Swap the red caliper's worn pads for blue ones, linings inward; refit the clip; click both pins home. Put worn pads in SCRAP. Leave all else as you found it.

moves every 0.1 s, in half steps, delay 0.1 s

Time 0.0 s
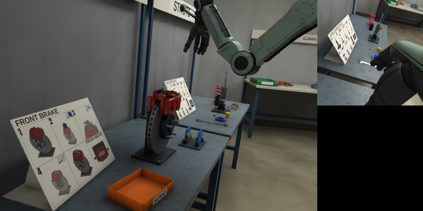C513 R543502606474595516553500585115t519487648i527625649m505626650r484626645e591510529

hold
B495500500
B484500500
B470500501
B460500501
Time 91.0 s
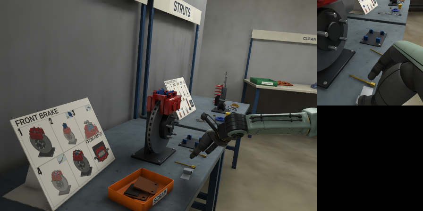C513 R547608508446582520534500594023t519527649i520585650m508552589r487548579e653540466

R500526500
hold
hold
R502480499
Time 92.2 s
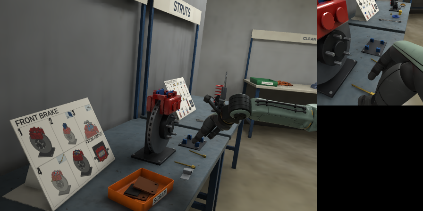C513 R547585508446582519534500594023t519527649i520585650m508552589r487548579e657540466

hold
hold
hold
hold
hold
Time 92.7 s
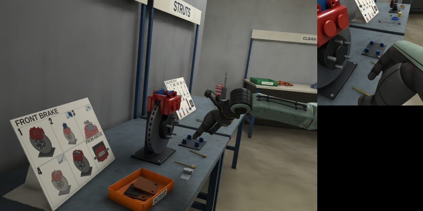C513 R547583508446582519534500594023t519527649i520585650m508552589r487548579e657540466

R498500501
hold
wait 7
R500522500
R500548500
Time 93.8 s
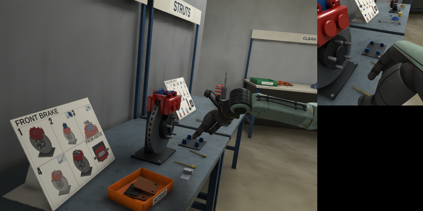C513 R547585508446582519534500594023t519527649i520585650m508552589r487548579e657540466

R500568500
R499580498
R500584500
R500582500
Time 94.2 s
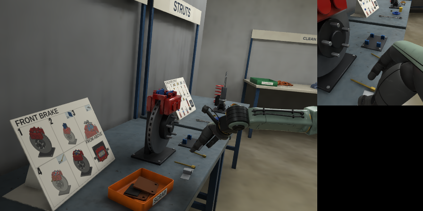C513 R547601508446582520534500594023t519527649i520585650m508552589r487548579e655540466

R502568499
R502550499
R502526499
hold
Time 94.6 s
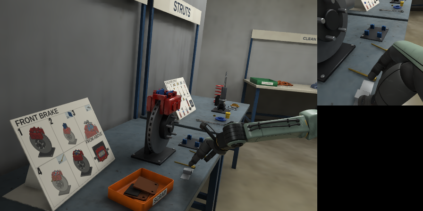C513 R547613508446582519534500594023t519527649i520585650m508552589r487548579e651540466

hold
hold
hold
R501480502
R500456500
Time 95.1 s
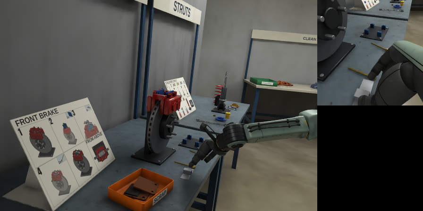C513 R547611508446582519534500594023t519527649i520585650m508552589r487548579e652540466

R500432500
R500418500
R500412500
R498416501
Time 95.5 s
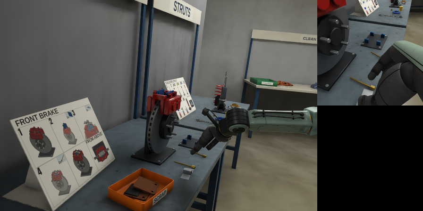C513 R547594508446582519534500594023t519527649i520585650m508552589r487548579e656540466

R498432501
R498452501
R497474499
hold
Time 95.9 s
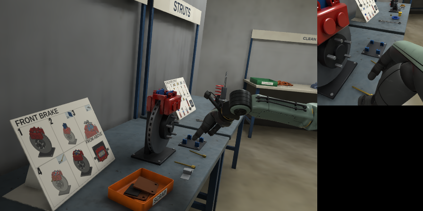C513 R547583508446582519534500594023t519527649i520585650m508552589r487548579e657540466

R500500500
hold
hold
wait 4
R500522500
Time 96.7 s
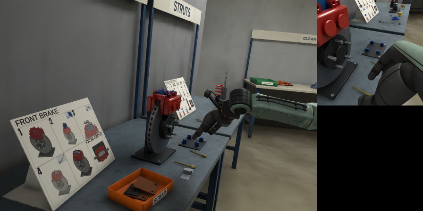C513 R547583508446582519534500594023t519527649i520585650m508552589r487548579e657540466

R500546500
R500566500
R500578500
R500584500
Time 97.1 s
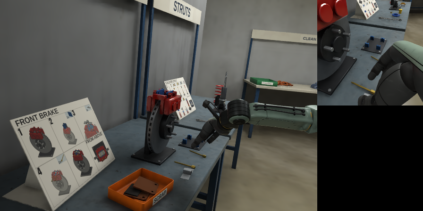C513 R547597508446582519534500594023t519527649i520585650m508552589r487548579e656540466

R500582500
R502568499
R503548501
R500524500
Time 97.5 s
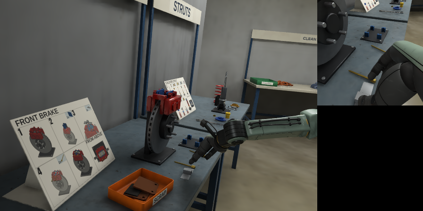C513 R547612508446582520534500594023t519527649i520585650m508552589r487548579e652540466

R500508500
hold
hold
R501478502
R500456500
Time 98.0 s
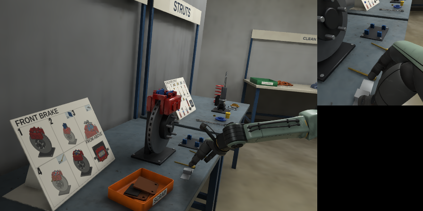C513 R547612508446582519534500594023t519527649i520585650m508552589r487548579e652540466

R500434500
R500418500
R500412500
R500416500
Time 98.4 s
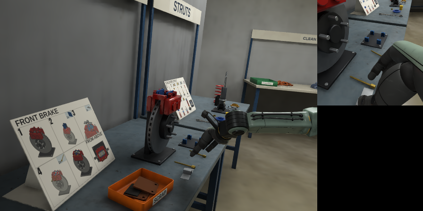C513 R547597508446582519534500594023t519527649i520585650m508552589r487548579e656540466

R498430501501500502500
R498450501
R500474500
hold
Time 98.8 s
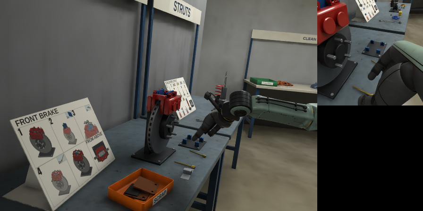C513 R547583508446582519534500594023t519527649i520585650m508552589r487548579e657540466

hold
hold
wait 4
R500522500
R500546500
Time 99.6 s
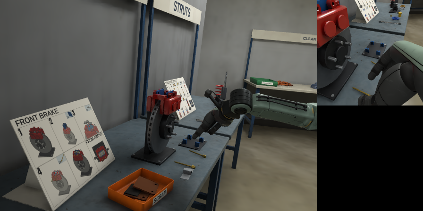C513 R547583508445582520534500594023t519527649i520585650m508552589r487548579e657540466

R500568500
R498580501
R500584500
R500582500
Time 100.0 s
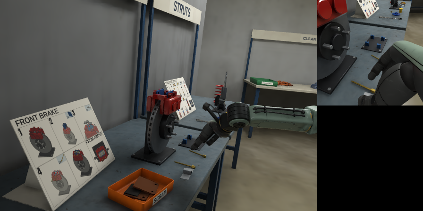C513 R547599508446582520534500594023t519527649i520585650m508552589r487548579e655540466

R502568499499500498500
R502550499
R502526499
hold
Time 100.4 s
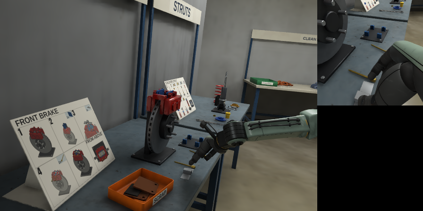C513 R547613508446582519534500594023t519527649i520585650m508552589r487548579e652540466

hold
R500500500
R500496500
R500478500
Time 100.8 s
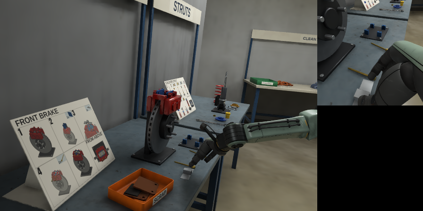C513 R547613508446582519534500594023t519527649i520585650m508552589r487548579e652540466

R500458500
R498436501
R500418500
R500412500
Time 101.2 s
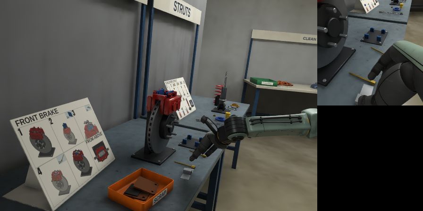C513 R547602508446582519534500594023t519527649i520585650m508552589r487548579e655540466

R500416500
R498430501
R498450501
R498474501
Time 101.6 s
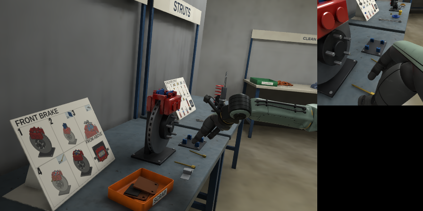C513 R547585508446582519534500594023t519527649i520585650m508552589r487548579e657540466

hold
hold
hold
hold
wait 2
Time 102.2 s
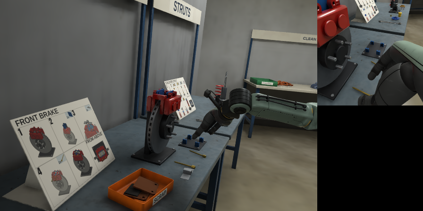C513 R547583508446582519534500594023t519527649i520585650m508552589r487548579e657540466

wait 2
R500522500
R500546500
R500566500
R500580500
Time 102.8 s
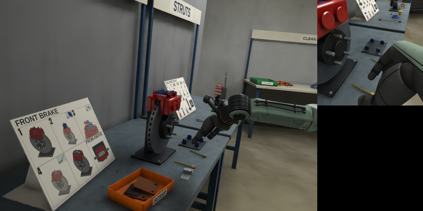C513 R547592508446582519534500594023t519527649i520585650m508552589r487548579e656540466

R502586499
R502582499
R502568499
R502550499
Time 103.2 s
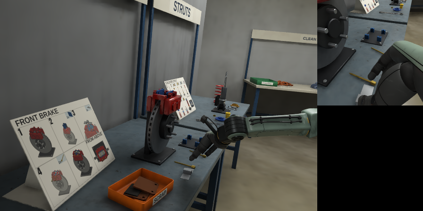C513 R547610508446582520534500594023t519527649i520585650m508552589r487548579e653540466

R502524499
R502506499
hold
hold
R491516505
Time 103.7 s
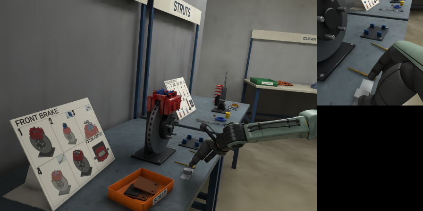C513 R547613508446582519534500594023t519527649i520585650m508552589r487548579e652540466

R484532509
R483538507
R487536505
R493534504500498500500
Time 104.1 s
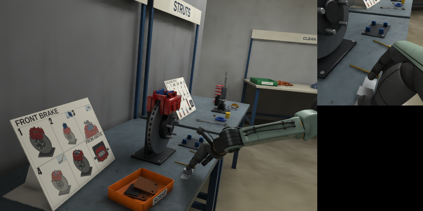C513 R544620509446582519534500594023t519527649i520585650m508552589r487548579e645539466

R498526501
R502516499
R500504500
hold
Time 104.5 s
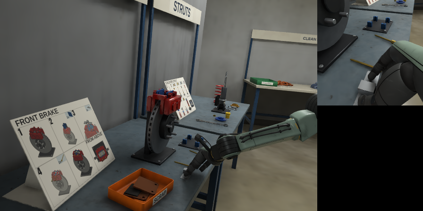C513 R543624509446582519533500594022t520527648i520585650m508552589r487548579e643539466

hold
Rt499502500i500499500
Rt499505500i500496500
hold
Rt499505500i500496500
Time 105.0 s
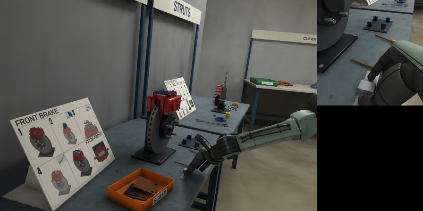C513 R543624509446582519533500594018t520530649i520583650m508552589r487548579e643539466

Rt499504500i500496500
Rt499504500i501496500
Rt499504500i501496500
Rt499504500i501496500
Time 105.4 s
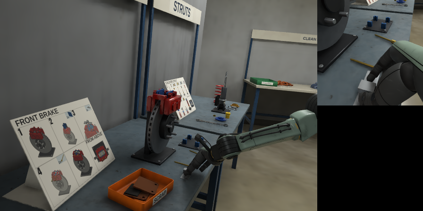C513 R543624509446582519533500594012t521534649i521578650m508552589r487548579e643539466

Rt499504500i500496500
Rt499505500i500496500
Rt498505499i500496500
Rt499507498i501495498
Rt500513496i502488496m500500497r500500497
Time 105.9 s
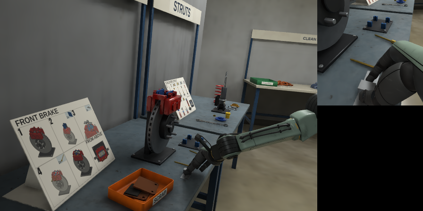C513 R543624509446582519533500594007t521538649i521575650m508552589r487548579e643539466

Rt501519494i503482494m500500496r500500496
Rt500518494
Rt500515495i502485495m500500496r500500497
R500498500t500513496i502487496m500500496r500500497
R500484500t499507498i501492498m500500496r500500497
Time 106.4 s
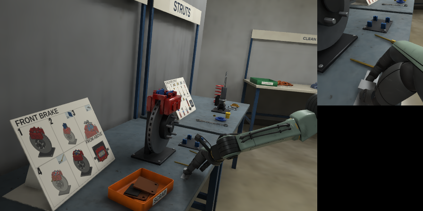C513 R543624509446582519533500594006t521538648i521574650m508552584r487548574e643539466

R500466500m500500496r500501497
R500460500m500500496r500501497
R500464500t501508498m500500496r500501497
R498478501
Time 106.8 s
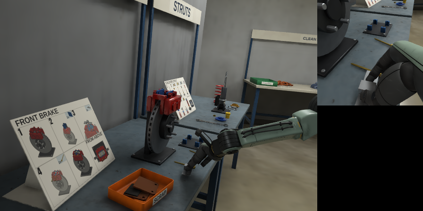C513 R544617509446582519533500594007t520538648i521574650m509553579r487549570e647539466

Rm500501498r500501498
R500500500
hold
R500496500t502508498r500502499
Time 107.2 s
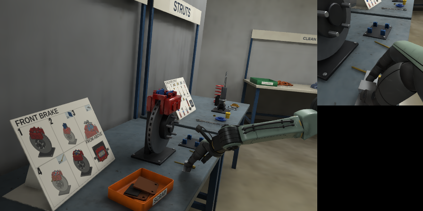C513 R543616509446582519533500594007t520538648i521574650m509553576r487550568e647539466

R500478504501502502500
R500454512
R501430518502502503500
R500410521503502505500t501509498m500501500
